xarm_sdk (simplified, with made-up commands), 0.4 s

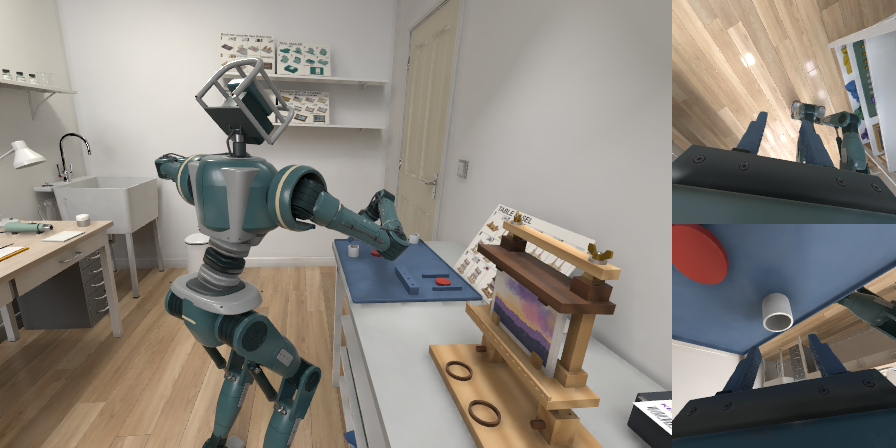R 490 -130 88, -11 56 -82, -98 -19 0, 66. L 329 333 166, -1 0 -100, 0 -100 0, 46. Base. Camera -640 -795 514, 80 53 -28, 56 -83 3
right.set_servo_cartesian([490.0, -130.1, 87.8, 180.0, 35.0, -79.1])
right.set_gripper_position(512)
left.set_servo_cartesian([329.4, 333.2, 165.9, 179.9, 0.5, -0.2])
left.set_gripper_position(354)
base.move(0.0, 0.0, 0.0)

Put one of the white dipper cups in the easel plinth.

right.set_servo_cartesian([492.5, -132.2, 62.2, 180.1, 35.2, -79.3])
left.set_servo_cartesian([329.4, 333.1, 166.1, 179.9, 0.5, -0.2])
base.move(0.1, 0.1, 0.0)
